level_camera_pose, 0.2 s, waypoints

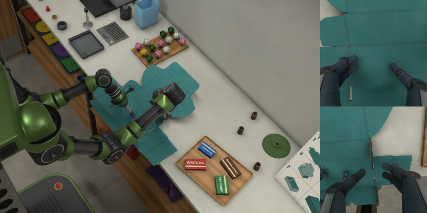R 79 1567 1072, -3 100 -3, 62 0 -79, 36, tips 0 -26 145, 12 26 146, -12 26 146. L -67 1657 1175, 34 91 25, 50 5 -86, 73, tips 0 45 145, 12 -44 147, -12 -44 146. Base. Camera 1679, 4 81 58, 100 -5 0
R520892518497600497562500421036t500500500i500500500m500500500 L483914544534591525550505414073t500500500i500500500m500500500 B500500500

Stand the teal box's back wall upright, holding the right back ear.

R520899520494600495562500421027t500505500i500496500m500496500 L483919544533591525550505413074t500501501m500499503
